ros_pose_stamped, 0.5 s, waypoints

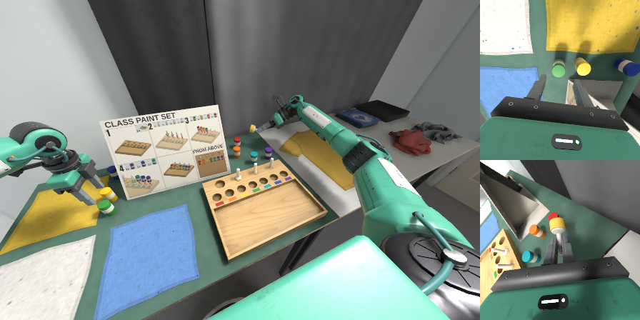R 754 -407 103, 28 75 -60, 79 -53 -30, 10. L 604 274 111, 1 -1 -100, 99 -17 1, 56. Base. Camera 134 -33 532, 69 -29 -66, -39 -92 0
right_pose: {position: {x: 0.7544, y: -0.4069, z: 0.1030}, orientation: {x: -0.819, y: -0.361, z: -0.311, w: 0.321}}
right_gripper: {position: 0.0102}
left_pose: {position: {x: 0.6042, y: 0.2738, z: 0.1109}, orientation: {x: 0.766, y: 0.643, z: 0.001, w: 0.005}}
left_gripper: {position: 0.0558}
base: {forward: 0.0000, left: 0.0000, turn_left: 0.000}

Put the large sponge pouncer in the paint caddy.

right_pose: {position: {x: 0.7151, y: -0.3787, z: 0.1341}, orientation: {x: -0.891, y: -0.115, z: -0.201, w: 0.392}}
right_gripper: {position: 0.0094}
left_pose: {position: {x: 0.6039, y: 0.2737, z: 0.1112}, orientation: {x: 0.766, y: 0.642, z: 0.001, w: 0.005}}
left_gripper: {position: 0.0551}
